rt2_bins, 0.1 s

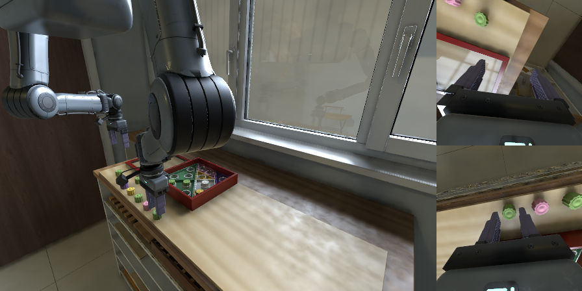R 102 -103 789, 0 0 -100, 18 98 0, 40. L 270 360 870, 0 0 -100, 0 100 0, 94. Base. Camera -236 -567 1206, 79 51 -35, 55 -84 1

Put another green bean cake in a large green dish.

0 128 128 125 128 128 128 154 128 128 128 128 128 128 0 128 128 128
